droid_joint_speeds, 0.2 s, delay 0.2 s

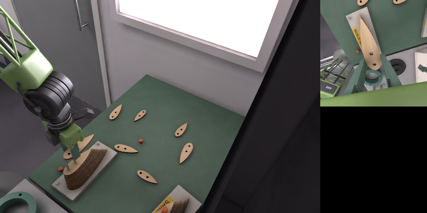R joints 17 23 127 0 29 -64, 620 -173 184, 1 0 -100, 73 -68 1, 37. Torso joints 605. Camera 816 -636 827, 11 71 -70, 99 -11 4

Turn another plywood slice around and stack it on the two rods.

[0.01, 0.00, 0.01, 0.00, -0.01, -0.01, 0.67, 0.000]
